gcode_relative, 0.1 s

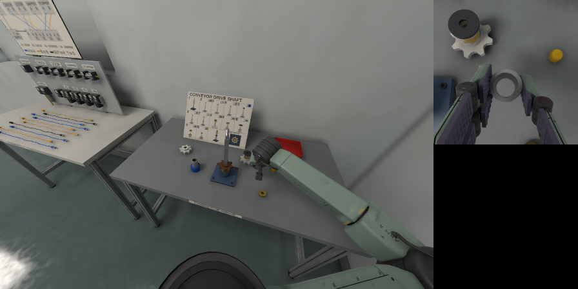R 689 -236 92, 51 -20 -84, -36 -93 0, 31. Base. Camera 241 -6 604, 76 -5 -65, -7 -100 0

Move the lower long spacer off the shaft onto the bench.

G91 G1 X-0.2 Y-1.1 Z-12.2 A0.0 B0.0 C0.0 S23.1
